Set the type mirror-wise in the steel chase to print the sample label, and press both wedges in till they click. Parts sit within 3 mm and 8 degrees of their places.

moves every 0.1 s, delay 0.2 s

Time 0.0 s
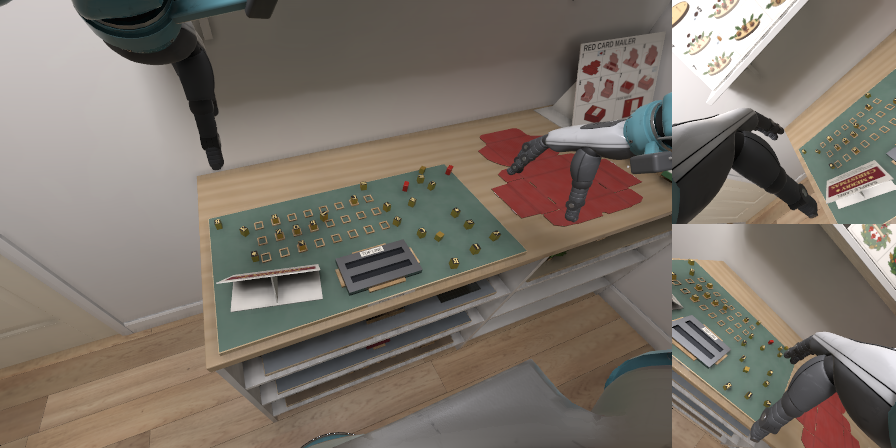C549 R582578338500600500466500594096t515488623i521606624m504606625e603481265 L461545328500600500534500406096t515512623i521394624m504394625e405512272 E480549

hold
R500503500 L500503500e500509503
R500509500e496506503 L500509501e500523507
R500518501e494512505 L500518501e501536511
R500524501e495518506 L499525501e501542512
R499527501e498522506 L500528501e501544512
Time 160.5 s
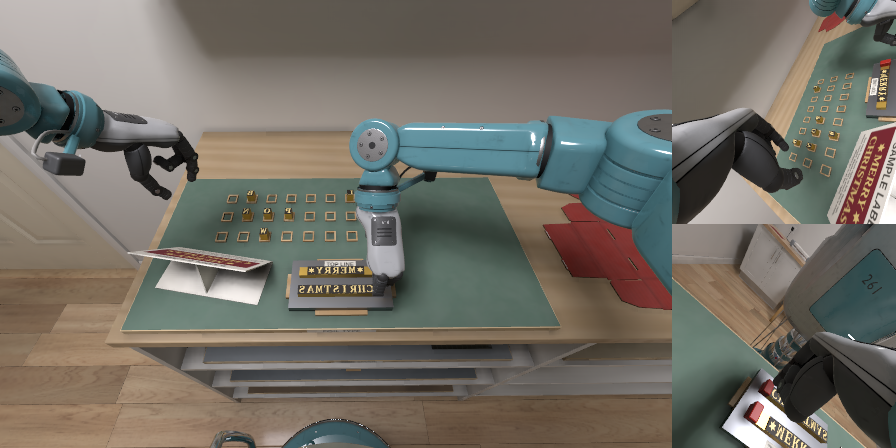C551 R517610308500600500501500400000t521544580i517548624m506544575e574547304 L434580336500600500442500418019t515477624i515430625m506457574e370535264 E500552

R500509500500501501500
R500511501i499503501
R500513502
R500514502i499504502
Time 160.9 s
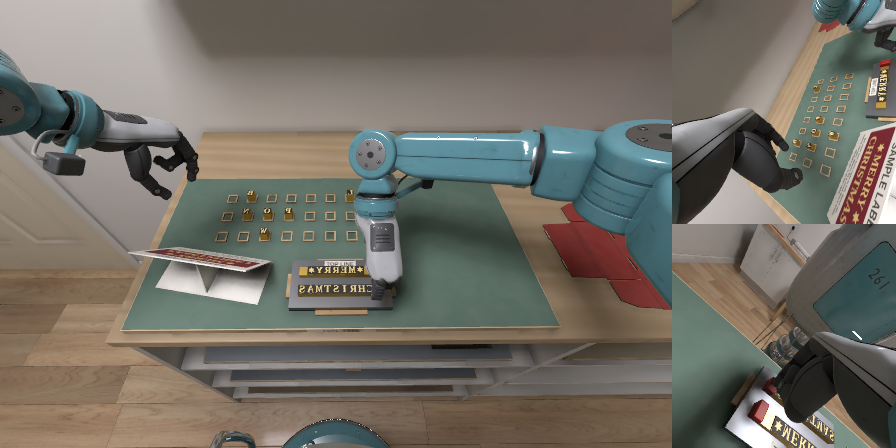C551 R517613308500600500500500400000t521544580i518545623m506544575e574548304 L434580336500600500442500418019t515477624i515430625m506457574e370535265 E500552

hold
R501513503500500500500
R501509504
R501505503i499506502e499498501
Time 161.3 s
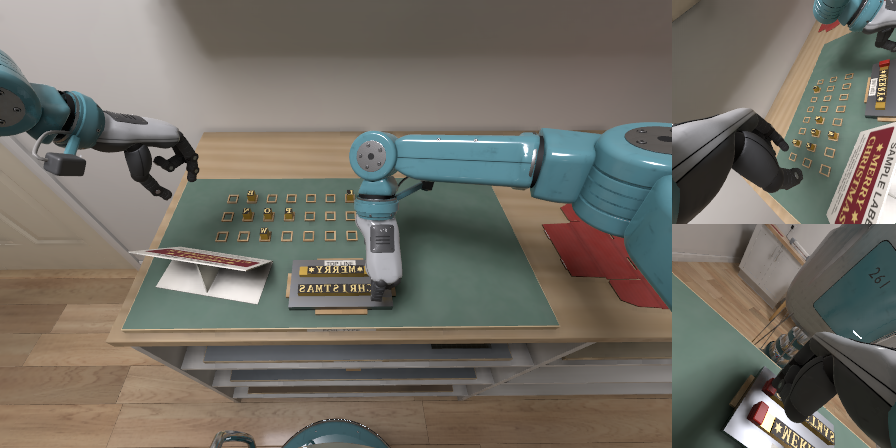C551 R517613307500600500500500400000t521544580i518544623m506544575e574549304 L434580336500600500442500418019t515477624i515430625m506457574e370536265 E500552

R501501502i499506502
R500497501
R500493501i499504501
R500491502i500501500
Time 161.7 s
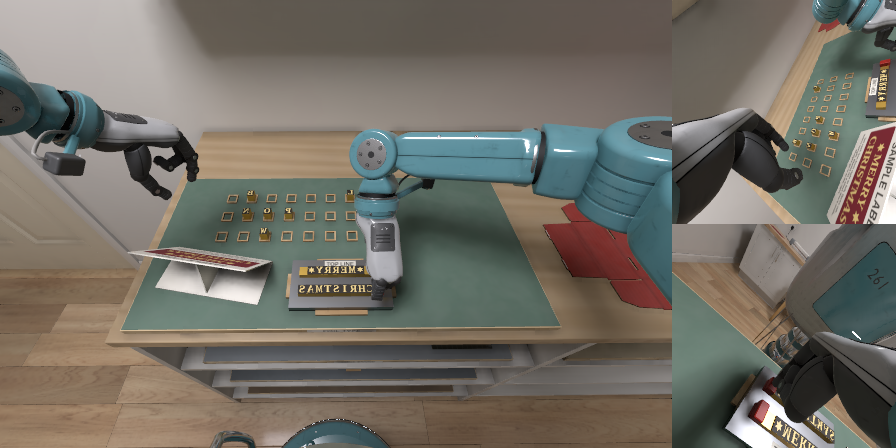C551 R517612307500600500500500400000t521544580i517547624m506544575e574547304 L434580336500600500442500418019t515477624i515430625m506457574e370535264 E500552

R500493512i500499500
R500497522i501497499
R500503523
R500508517i500499500
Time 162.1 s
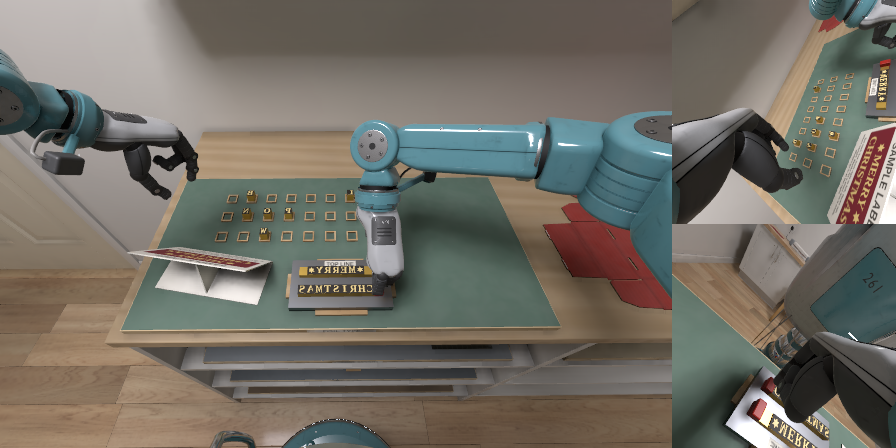C551 R517609311500600500500500400000t521544580i517550625m506544575e572546304 L434579336500600500442500418019t515477624i515430625m506457574e370535265 E500552

R500509509
R500509504i500499500
R500509501i500499500
R500512500
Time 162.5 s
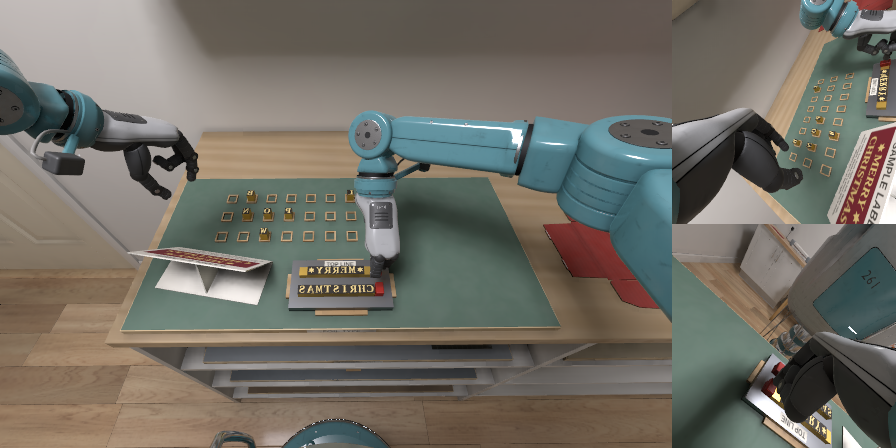C551 R517612317500600500500500400000t521544580i517548625m506544575e569548304 L434580336500600500442500418019t515477624i515430625m506457574e370535264 E500552

R500514501i500501500
R500515502
hold
R500513503i499501501
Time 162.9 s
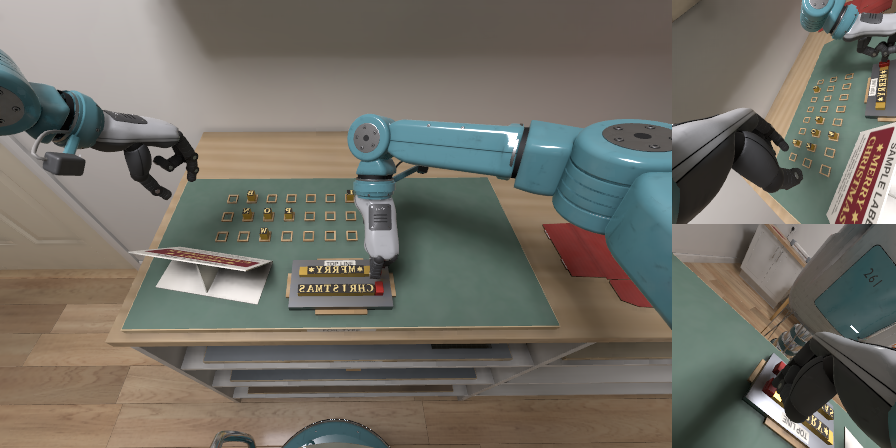C551 R517613317500600500500500400000t521544580i518545623m506544575e569549305 L434580336500600501442500418019t515477624i515430625m506457574e370535265 E500552

R500509503t500501500
R501505503i499504501e501498500
R500501503i499504501
R500498502i499504501
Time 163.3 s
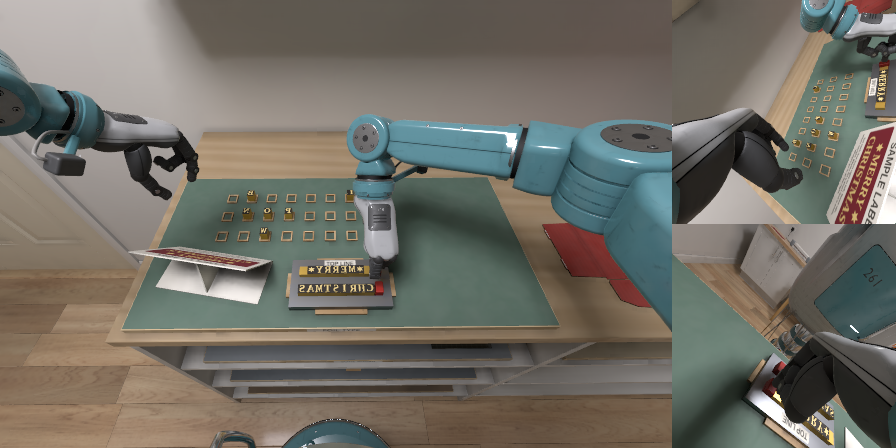C551 R517613317500600500500500400000t521544580i517546624m506544575e569548305 L434580336500600500442500418019t515477624i515430625m506457574e370535265 E500552

R500494501i499505502
R500489500i500500501
R500480503i500497499
R500473506
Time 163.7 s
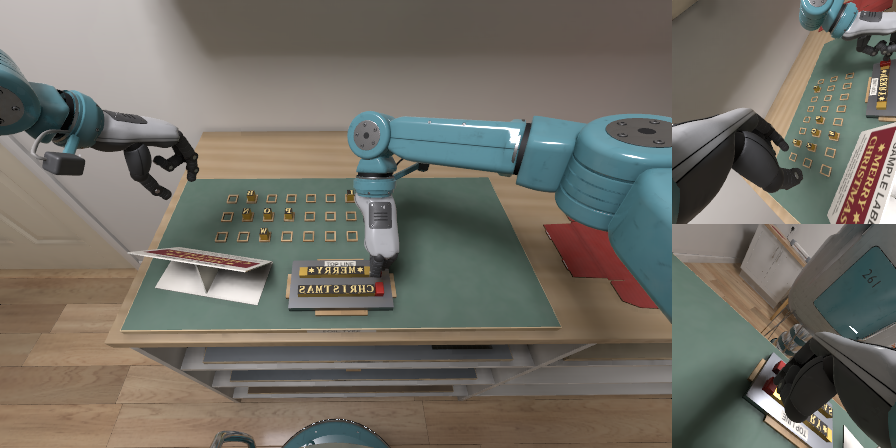C551 R517611317500600500500500400000t521544580i516552626m506544575e569546304 L434580336500600500442500418019t515477624i515430625m506457574e370535264 E500552

R500475507
R500483505
R499492503i500502501
hold
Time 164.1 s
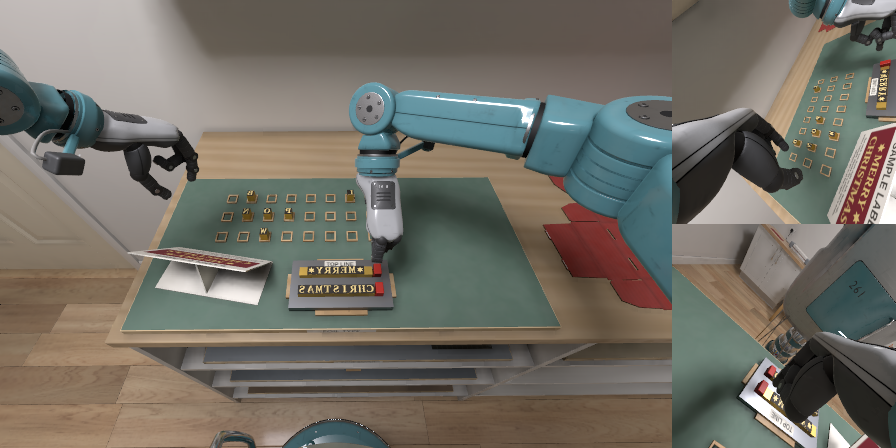C551 R517601319500600500500500400000t521544580i518546624m506544575e569542305 L434580336500600500442500418019t515477624i515430625m506457574e370535264 E500552

R500500500
hold
R502500500500501500500
R507497499500504500500e510494499
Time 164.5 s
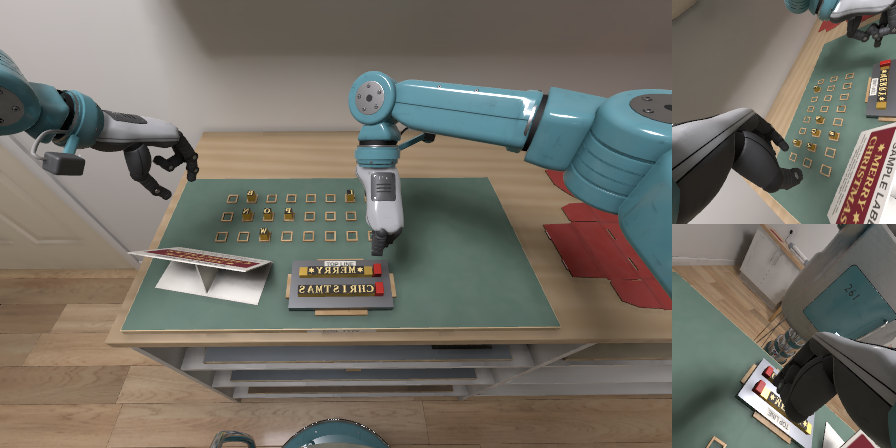C551 R517600320500600500500500400000t521544580i518548625m506544575e569542305 L434580336500600500442500418019t515477624i515430625m506457574e370535264 E500552

R515492497500510500500
R528484496500518500500
R539478495500524500500
R545476494500527500500
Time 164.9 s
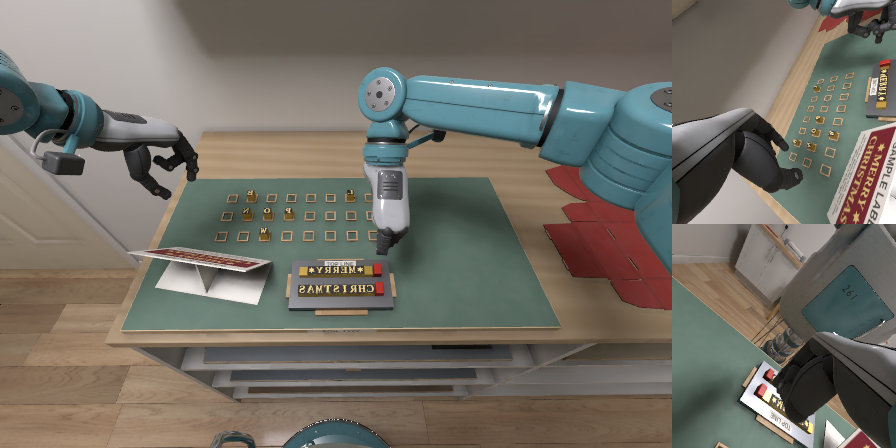C551 R521597319500600500490500400000t521544580i518548625m506544575e579539303 L434580336500600500442500418019t515477624i515430625m506457574e370535264 E500552

R546475493500528500500e557486471
R545475493499529500500e554487466
R543477494499527500500e546489465
R533482495499521500500
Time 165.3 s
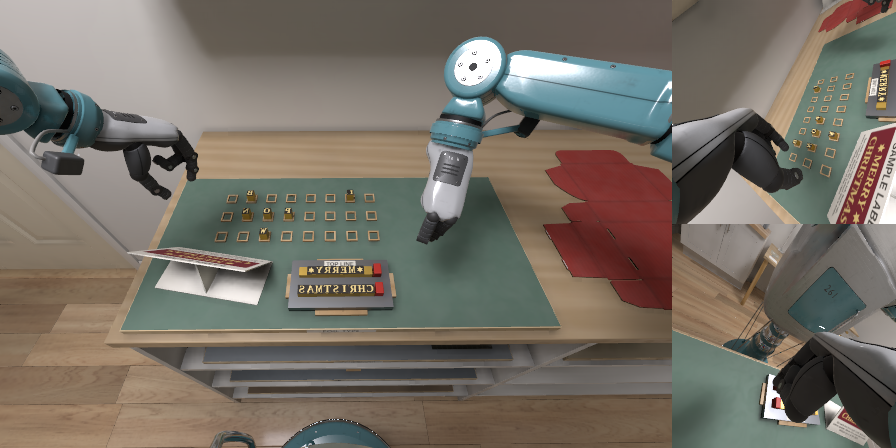C551 R540587316500600501452501412000t521544580i518548625m506544575e603533291 L434580336500600500442500418019t515477624i515430625m506457574e370535264 E500552

R522488497500514500500
R510495499500507500500
R503498500
hold
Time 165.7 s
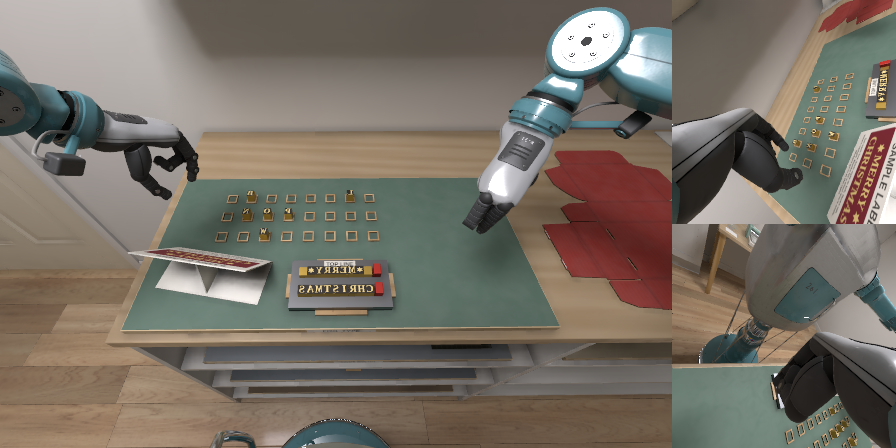C551 R552580315500600501430501429000t521544580i518548625m506544575e613532282 L434580336500600500442500418019t515477624i515430625m506457574e370535265 E500552

R500500500
hold
Rt500500508i499509503m500500504
Rt498491529i499528505m499504522
Rt496467542i501543503m498528543
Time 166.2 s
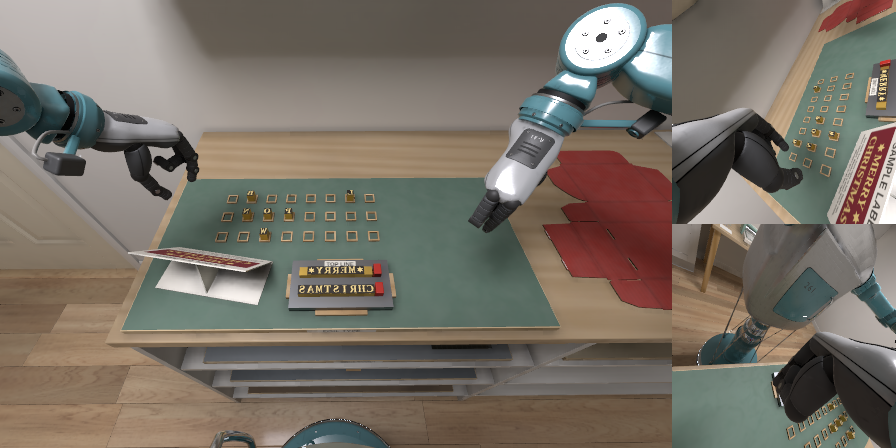C551 R553580315500600501429500429000t521544582i517549625m506544575e613532282 L434580336500600500442500418019t515477624i515430625m506457574e370535264 E500552

Rt495449533i503548497m498551543
Rt497455515i502533495m499551526
Rt498472501i503519496m500536508
Rt499488498m500518500
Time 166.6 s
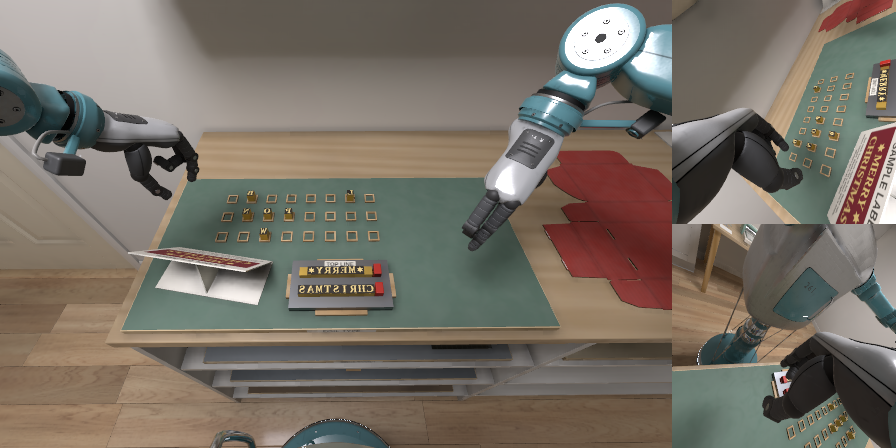C551 R553580315500600501429500429077t516500625i519597627m504588625e613532282 L434580336500600500442500418019t515477624i515430625m506457574e370535265 E500552

Rt500495499m500509500
hold
hold
hold
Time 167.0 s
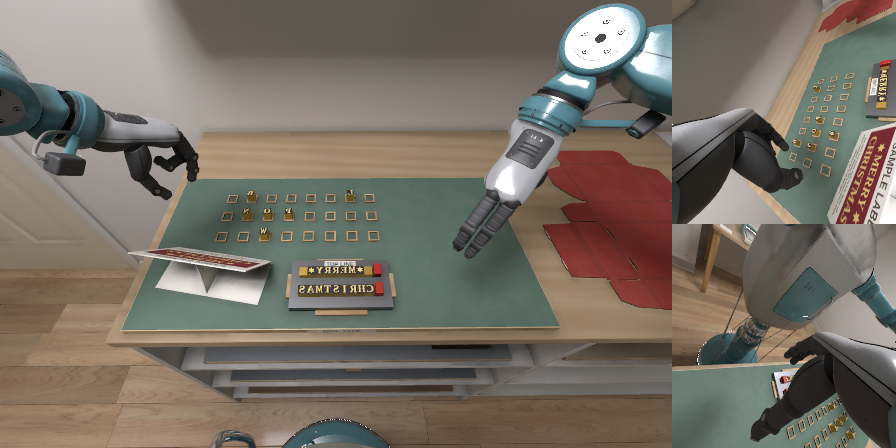C551 R553580315500600501429500429096t515488623i521606624m504607625e613532282 L434580336500600500442500418019t515477624i515430625m506457574e370535265 E500552

hold
hold
hold
hold
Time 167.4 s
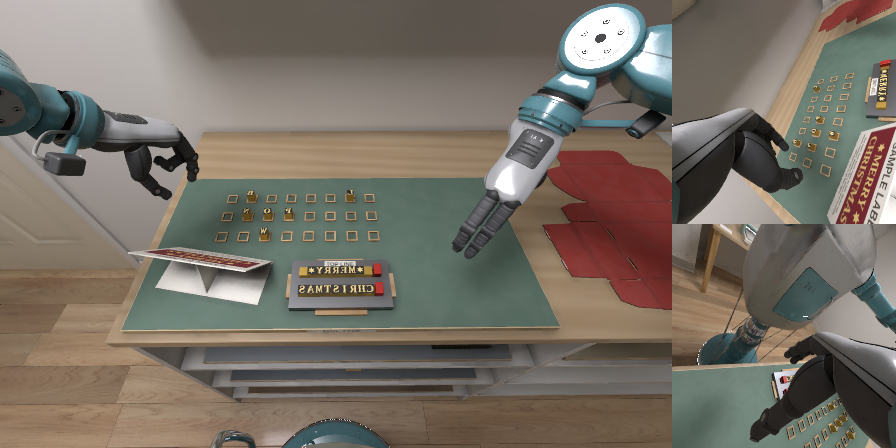C551 R553580315500600501430500429096t515488623i521606624m504607625e613532282 L434580336500600500442500418019t515477624i515430625m506457574e370535265 E500552

hold
hold
hold
hold
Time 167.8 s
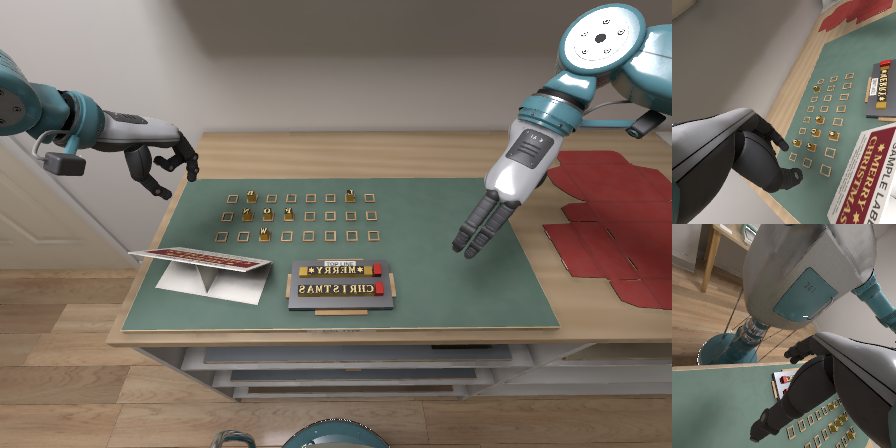C551 R553580315500600501430500429096t515488623i521606624m504607625e613532282 L434580336500600500442500418019t515477624i515430625m506457574e370535265 E500552

done
